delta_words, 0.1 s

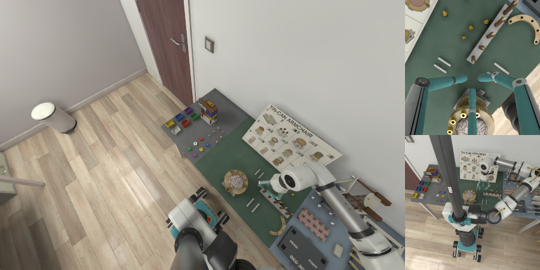R 340 828 99, 0 100 0, -68 0 -74, 25, tips 0 -19 200, 16 9 199, -16 9 199. Base. Camera 1773, 0 89 45, 100 1 0

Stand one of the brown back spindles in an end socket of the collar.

R right 24 down 13 near 6 cw 2 open 1t500500500i500500500m499500500 B500500500
